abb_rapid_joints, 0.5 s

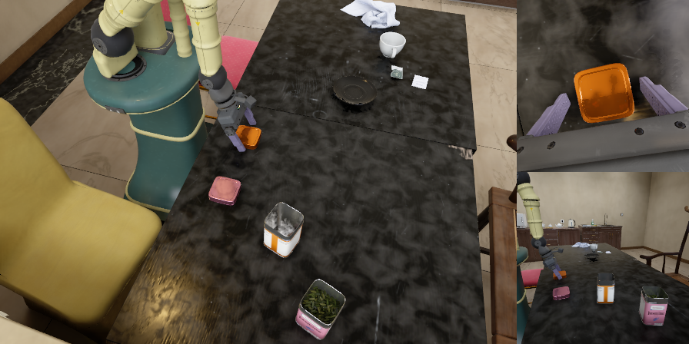R joints -80 39 2 139 -8 -22 -2, 109 408 779, 0 40 -92, 100 0 0, 106. Torso joints 606. Camera 856 661 1625, -58 -17 -80, -28 96 0
MoveAbsJ [-79.8,39.2,1.6,139.0,-7.7,-21.9,-1.6], vmax, fine, tool0;
g_MoveTo 105.6;
Set_torso [606.4];

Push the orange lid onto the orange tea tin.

MoveAbsJ [-79.6,39.3,1.6,138.9,-7.8,-21.9,-1.6], vmax, fine, tool0;
g_MoveTo 70.1;
